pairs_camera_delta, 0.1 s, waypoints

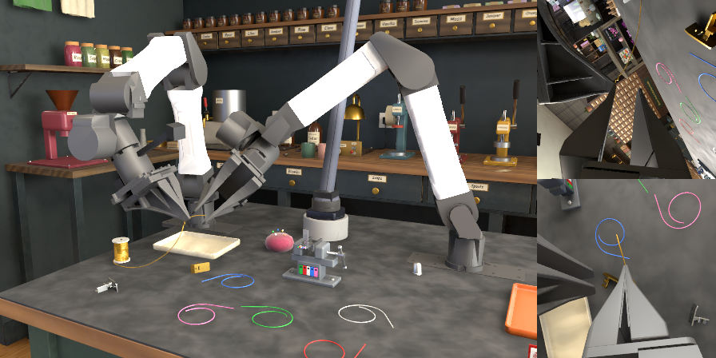R -140 58 792, 51 86 -3, -45 23 -86, 0. L -117 62 840, -46 52 -72, 70 71 6, 23. Camera 1179, 0 -98 -18

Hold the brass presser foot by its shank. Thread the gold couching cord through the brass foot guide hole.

R: position x=+6 y=+2 z=-7 rotation rx=-0.8 ry=+3.6 rz=-5.8 | L: position x=+3 y=+0 z=-1 rotation rx=+5.3 ry=-5.7 rz=+8.1
